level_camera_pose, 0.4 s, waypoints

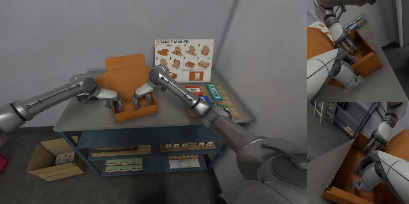R -63 550 546, 0 100 0, -98 0 -21, 26, tips 15 29 134, 25 71 135, 7 72 135, -11 72 131. L -220 540 505, 0 100 0, -94 0 -35, 14, tips 17 -39 132, 25 -68 134, 7 -70 135, -11 -70 130. Base. Head -19 44. Camera 1409, 0 69 72, 100 0 0
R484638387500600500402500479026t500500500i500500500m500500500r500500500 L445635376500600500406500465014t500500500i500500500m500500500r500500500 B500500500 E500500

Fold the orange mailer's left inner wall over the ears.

R484638386500600500402500478044t499493501i500515501m500508501r500507500 L445635377501600501407501464000t501473489i498514495m499508497r500503499 E501500
